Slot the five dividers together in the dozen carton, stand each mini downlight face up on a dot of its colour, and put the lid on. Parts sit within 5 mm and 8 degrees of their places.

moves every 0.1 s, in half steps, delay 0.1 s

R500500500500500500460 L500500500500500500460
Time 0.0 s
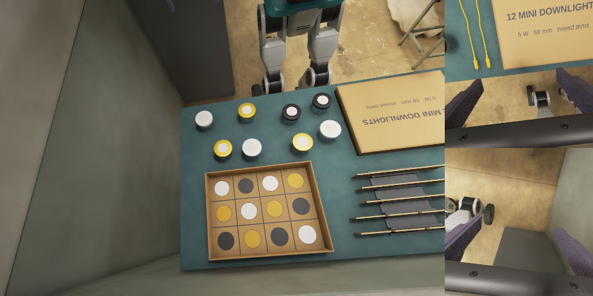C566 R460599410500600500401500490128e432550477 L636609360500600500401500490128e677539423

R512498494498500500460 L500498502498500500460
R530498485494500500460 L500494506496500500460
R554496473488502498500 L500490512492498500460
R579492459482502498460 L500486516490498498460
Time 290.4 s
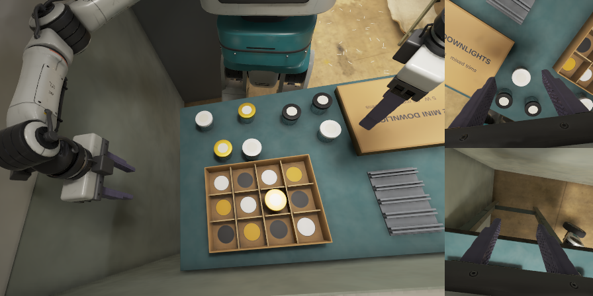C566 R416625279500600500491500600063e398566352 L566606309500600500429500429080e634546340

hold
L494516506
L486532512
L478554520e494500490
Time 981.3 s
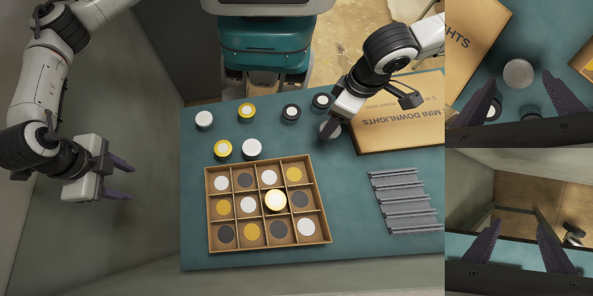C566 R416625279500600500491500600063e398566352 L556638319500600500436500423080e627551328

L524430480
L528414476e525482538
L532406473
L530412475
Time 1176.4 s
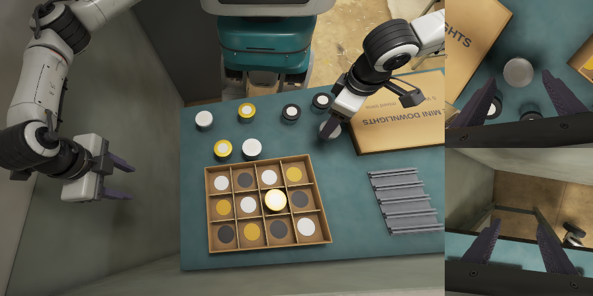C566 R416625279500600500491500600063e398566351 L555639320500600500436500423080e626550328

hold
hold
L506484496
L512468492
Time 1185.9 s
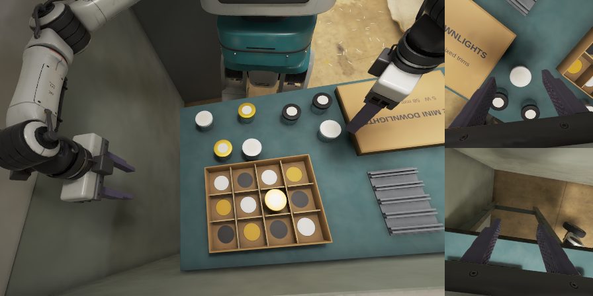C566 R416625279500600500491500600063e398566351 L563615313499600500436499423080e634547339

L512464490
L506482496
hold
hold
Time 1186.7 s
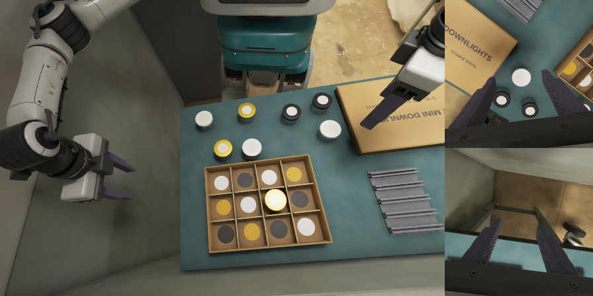C566 R416625279500600500491500600063e398566352 L566608311500600500436500423080e635547340

L470570525e486500480
L466584529e478500472
L464592529
L470586525
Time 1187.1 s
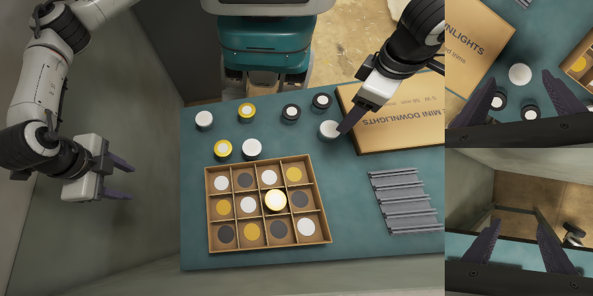C566 R416625279500600500491500600063e398566352 L559625316501600500436501423080e632547335

L480574518
L488556510
L494538506
L498518502
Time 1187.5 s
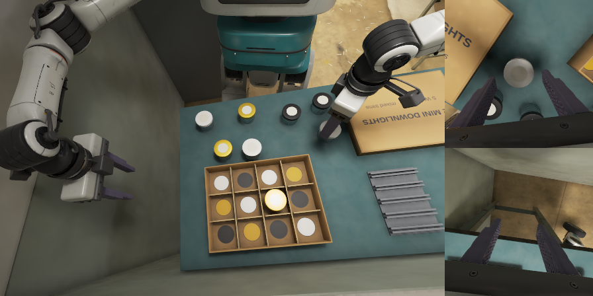C566 R416625279500600500491500600063e398566351 L555639320500600500436500423080e627550328

L500506500
hold
hold
L506484496
L512466490e514486520
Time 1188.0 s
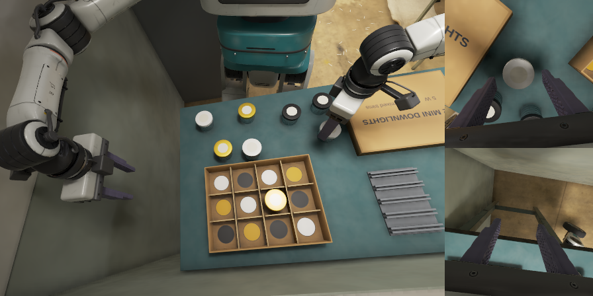C566 R416625279500600500491500600063e398566351 L555641320500600500436500423080e626551327

L518446484
L522430480
L528414476
L532406473
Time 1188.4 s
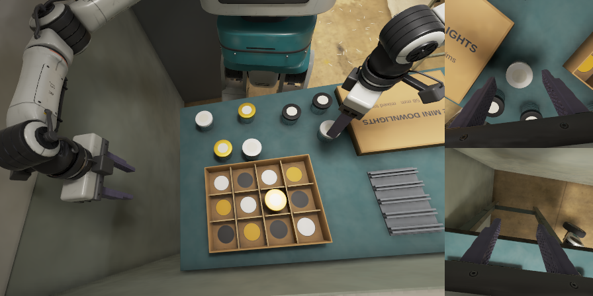C566 R416625279500600500491500600063e398566351 L558630317500600500436500423080e631549333

L530412477
L526426480e506482520
L520444484
L512462490
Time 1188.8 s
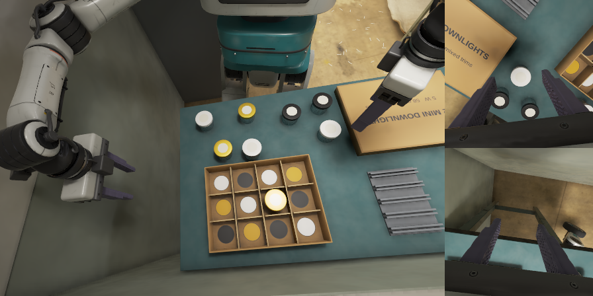C566 R416625279500600500491500600063e398566352 L565611312499600500436500423080e635547340

L506482496
L502496498
hold
hold
hold
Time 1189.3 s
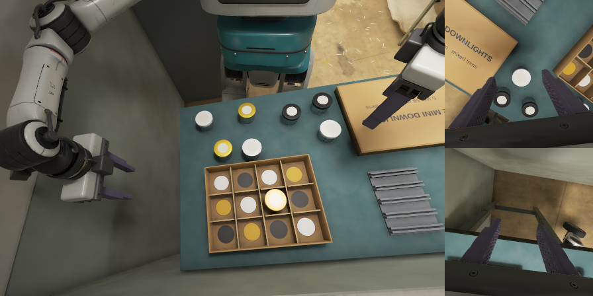C566 R416625279500600500491500600063e398566352 L566606310500600500436500423080e635546341

L494516506
L486534512
L478554518
L470570523
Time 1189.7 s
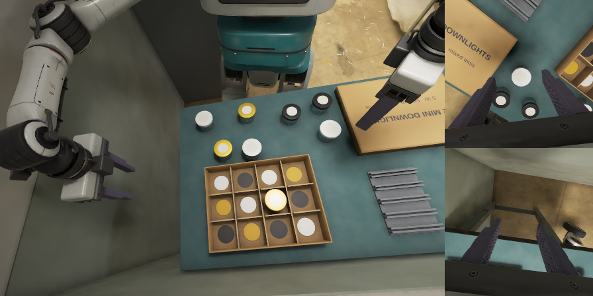C566 R416625279500600500491500600063e398566352 L564611312500600500436500423080e634546340

L466584527
L466590529e473504464
L470584525
L478574518
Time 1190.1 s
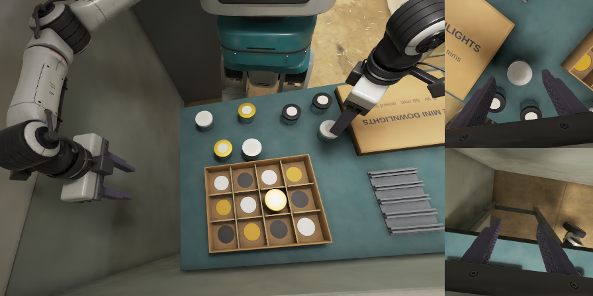C566 R416625279500600500491500600063e398566351 L557629318501600500436501423080e630547333

L488556510
L494538506
L498520502
hold
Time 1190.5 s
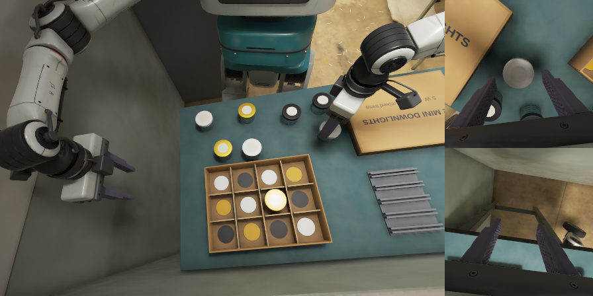C566 R416625279500600500491500600063e398566351 L555641320500600500436500423080e626550327

hold
hold
hold
L506484496
L512468490
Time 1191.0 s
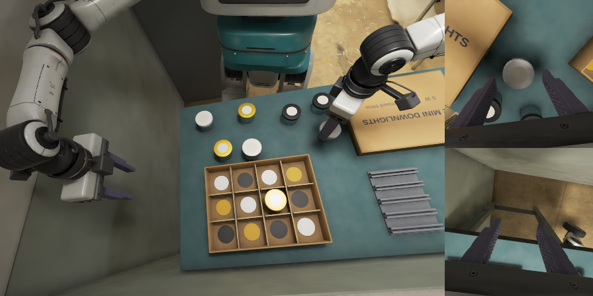C566 R416625279500600500491500600063e398566352 L555640320500600500436500423080e626551327

L518448486
L522430482e523482534
L528414476e523480538
L532406473
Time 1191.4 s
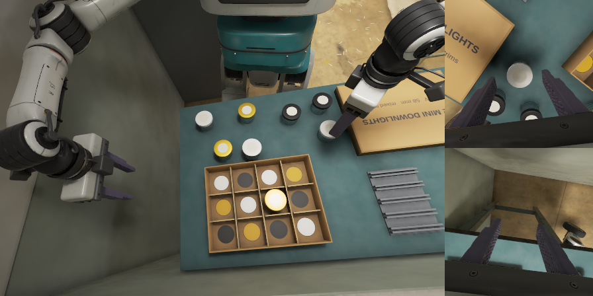C566 R416625279500600500491500600063e398566352 L559627316500600500436500423080e631549333

L530412475
L526424480
L520444484
L512464490
